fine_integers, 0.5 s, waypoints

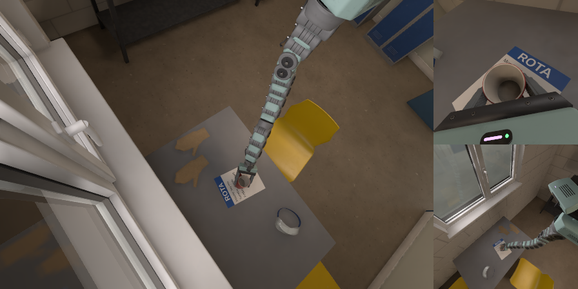R 480 360 783, 48 47 -74, 70 -72 0, 79. Base. Camera 952 255 2171, -33 -13 -93, -78 60 19
48012,36034,78331,-25038,-10141,-9674,7859,0,0,0

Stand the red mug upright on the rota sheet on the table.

47816,35944,77937,-25098,-10177,-9581,10189,7,-22,0
